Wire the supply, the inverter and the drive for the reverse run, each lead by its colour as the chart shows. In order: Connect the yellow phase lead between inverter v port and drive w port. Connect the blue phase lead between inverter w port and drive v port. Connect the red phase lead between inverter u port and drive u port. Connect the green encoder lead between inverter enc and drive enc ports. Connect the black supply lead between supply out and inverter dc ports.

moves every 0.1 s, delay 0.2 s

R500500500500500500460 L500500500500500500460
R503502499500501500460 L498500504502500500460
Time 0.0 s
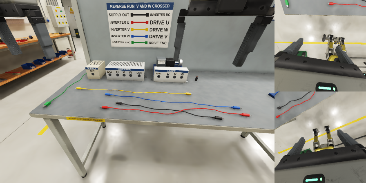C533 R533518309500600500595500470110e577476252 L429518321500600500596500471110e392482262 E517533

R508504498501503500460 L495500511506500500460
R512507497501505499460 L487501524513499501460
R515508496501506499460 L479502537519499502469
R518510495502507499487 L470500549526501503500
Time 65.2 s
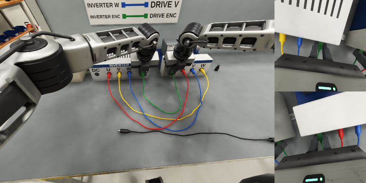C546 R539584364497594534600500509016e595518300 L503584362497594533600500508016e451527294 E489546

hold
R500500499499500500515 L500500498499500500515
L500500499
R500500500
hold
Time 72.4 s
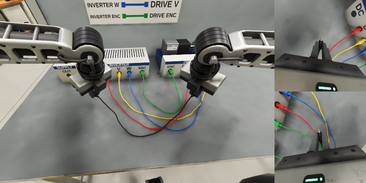C546 R546577324525594524571499430012e603523295 L452576323475594523568500574012e401513281 E489546

R450500518501486501500 L472500516500513500500
R450501517501486500500 L472500516500512500500
R450501517500486500500 L472500515500512500500e483500485
R450500516500486500500 L472500515500513500500
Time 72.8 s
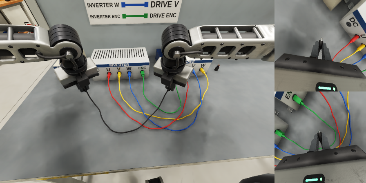C546 R524577332519594529584499446012e585523307 L440577330480594527580500560012e393514275 E489546

R450500515500486501500 L472500514501513500500
R449501515500486501500 L472501513501513501500
R449500514500486501500 L472501514500512501500
R449500513501486500500 L472500513500512500500
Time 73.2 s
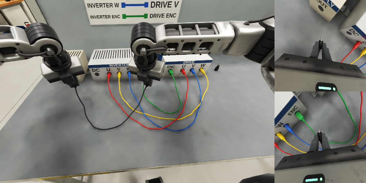C546 R502577339513594531594499465012e567523314 L428577336485594531590500543012e386516268 E489546

R449500513501486500500 L472500512500513500500
R448501513500486501500 L472500512500513500500
R449501513500486501500 L473500512500512500500
R449501513501486501500 L474500511500512500500
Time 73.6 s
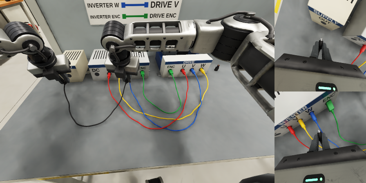C546 R480578344506594533599499485012e548523316 L416577342491594533597500525012e382518264 E489546

R450500512501486501500 L477500510500511500500
R459500510500488500500 L483500507500508500500
R471499508500491500500 L489500505501505501500
R485499505
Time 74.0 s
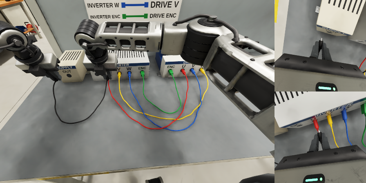C546 R460578349499594533600499505012e530524313 L406577346497594534599500510012e380520261 E489546

hold
hold
L500500500
L500500500499500499500
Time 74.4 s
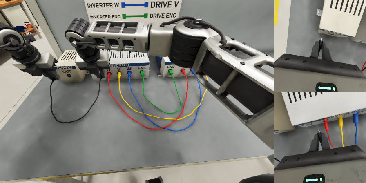C546 R455578350498594534600500508012e526525312 L405577347496594535600501508012e380520261 E489546

hold
hold
R493505502 L507505503
R485510504501500500500 L514510505
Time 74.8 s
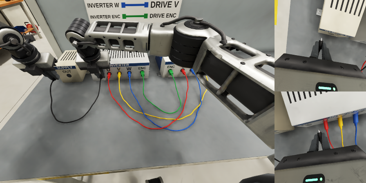C546 R456578350498594534600500508012e526525312 L405577347497594534600500508012e380520261 E489546

R481514505 L517513507501500501500
R482513505501500501500 L517512507
R487508504 L513509505
R493504503 L507505504
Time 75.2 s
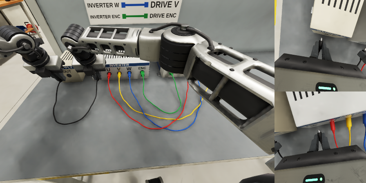C546 R449583352497594534600500508012e518528308 L411582349496594535600501508012e383521265 E489546

R497502503 L502501504
R499501504 L500500505
R500500506 L500500505
R500500505 L500500505
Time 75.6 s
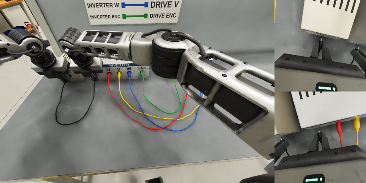C546 R447584354497594535600500508012e515529307 L413583351496594535600501508012e384522267 E489546

R500500505 L500500505
R499499505 L500500505
R499500506 L500499507
R499501507 L499499508e504496504
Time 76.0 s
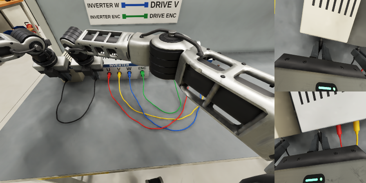C546 R447584356497594535600500508012e513529306 L413584353496594534600501509012e385522269 E489546

R499501509 L499499510
R499501512 L499499512
R499501512 L499499512
R499501512 L499499511
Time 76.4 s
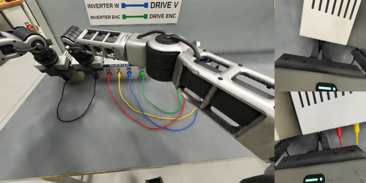C546 R446584358498594533600500508012e511529305 L413584355497594533600501509012e387522272 E489546

hold
hold
R499501505 L500499506
R499501501 L500499502
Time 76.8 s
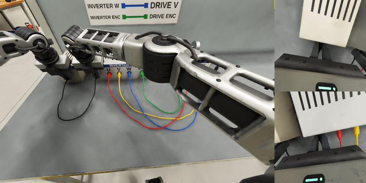C546 R446584359498594533600500508012e510529305 L413584356496594533600501508012e388522272 E489546

R500501499 L500499499502500499500
R500501497500500500500 L500499498
R500501497 L501499498500500500500
hold
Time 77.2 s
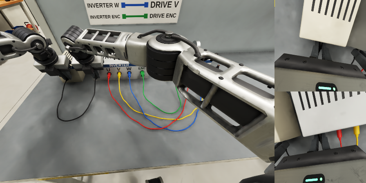C546 R446584357497594535600500508012e512529305 L413584354497594534600500508012e386522270 E489546

R499501497499499500500 L500499497
R500501497 L501499498
R500501497499500500500
hold
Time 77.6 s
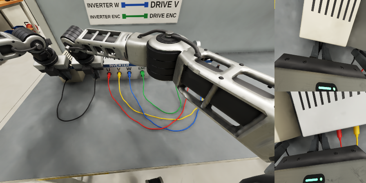C546 R446584357497594535600500509012e512529305 L413584354497594535600500508012e386522270 E489546

R500501497499500500516 L500499497499500500516
L500499498
hold
R500500500 L500499500
R500500501
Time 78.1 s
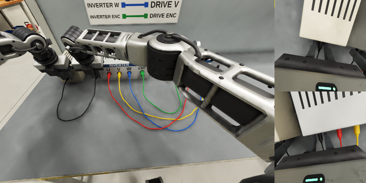C546 R446584357497594535600500509028e512529306 L413583354497594534600500509028e386522270 E489546

hold
hold
R500492496 L500493496
R502483490 L500484489
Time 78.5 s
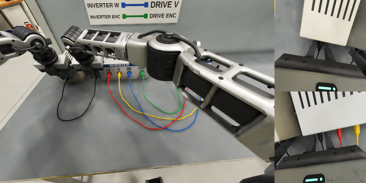C546 R446584357497594534600500509028e512529305 L413583354497594534600500509028e387521270 E489546

R507473479 L497474478
R511468470 L494468468
R514467464 L492467462
R517469460 L490469458
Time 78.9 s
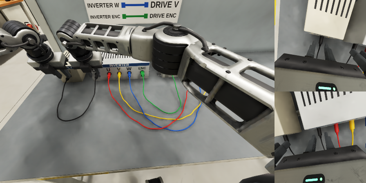C546 R448576351497594534600500509028e520523309 L412575347497594534600500508028e381517262 E489546

R518470459 L489471457
R518472461 L489472458
R515477468 L491477466
R511484477 L494484476
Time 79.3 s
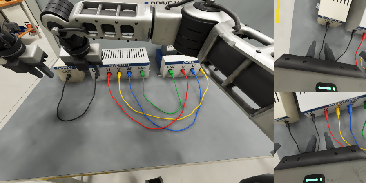C546 R455562334497594535600500509028e530514312 L408562330497594534600500509028e373515247 E489546

R505492488 L497492487
hold
R500500500
hold
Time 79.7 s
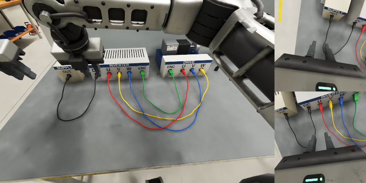C546 R459557326497594534600500509028e532512312 L406556321497594534600500509028e371515241 E489546

hold
hold
R500500500
hold
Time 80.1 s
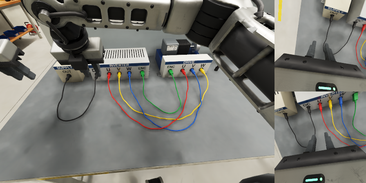C546 R459557326497594534600500509028e532512312 L406556321497594534600500508028e371515241 E489546

hold
hold
hold
hold
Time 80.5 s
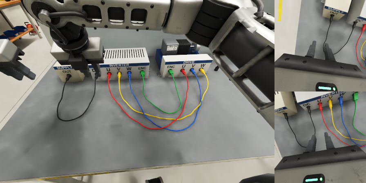C546 R459557326497594534600500509028e532512312 L406556321497594534600500509028e371515241 E489546

hold
hold
hold
hold
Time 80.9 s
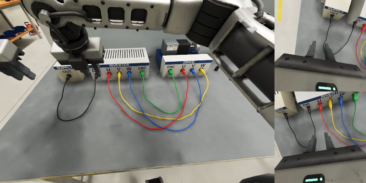C546 R459557326497594534600500509028e532512312 L406556321497594534600500509028e371515241 E489546

done
